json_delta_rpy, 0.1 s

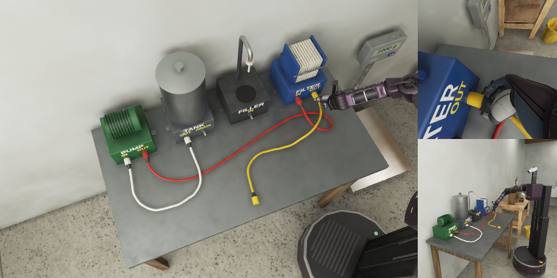R 559 -397 48, 79 3 -61, -47 -60 -64, 14, tips 11 28 103, 22 58 106, 3 50 106, -8 36 46, -18 35 43. Base. Camera 515 559 1488, 24 -33 -91, -85 -52 -3

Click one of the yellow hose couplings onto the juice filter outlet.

{"arm": {"position": {"x": 0.3, "y": -0.2, "z": 0.2}, "grip": 0.00, "thumb": {"thumb_x": -2.0, "thumb_y": -11.1, "thumb_z": 4.0}, "index": {"index_x": 2.0, "index_y": 8.0, "index_z": 2.0}, "middle": {"middle_x": -1.0, "middle_y": 7.0, "middle_z": 2.9}}}
